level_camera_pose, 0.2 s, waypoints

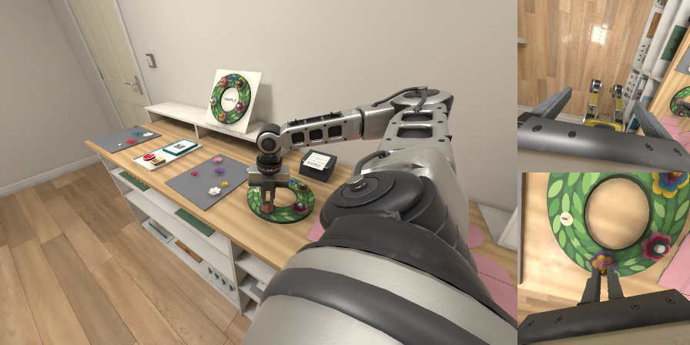R 28 389 401, 0 100 0, 100 0 -7, 13. L -349 51 20, 0 100 0, 56 0 83, 110. Base. Head -56 35. Camera 446, 0 57 82, 100 0 0
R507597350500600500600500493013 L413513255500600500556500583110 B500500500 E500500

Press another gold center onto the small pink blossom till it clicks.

R507600351500600500600500493000
